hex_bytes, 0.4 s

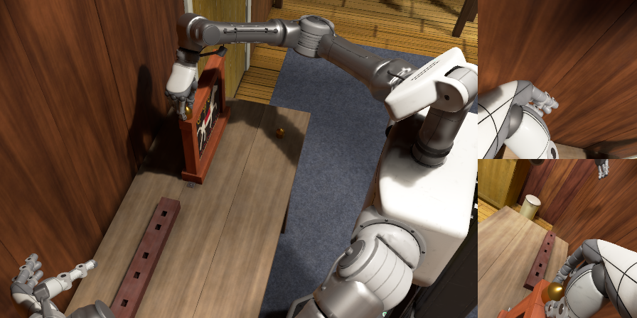R -147 992 982, 1 100 1, -41 1 -91, 13, tips 15 31 134, 19 71 135, 7 49 68, -11 47 60. L -326 817 418, 25 40 88, 95 -29 -13, 104, tips 9 10 133, 25 -112 135, 7 -113 135, -11 -113 131. Base. Camera 1305, 0 78 63, 100 0 0

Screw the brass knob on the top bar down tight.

80C8077FC7F5809A42FFF8008008008008008008008008008008008008007FF801800800800000800800800800800800800800800800800800800800800
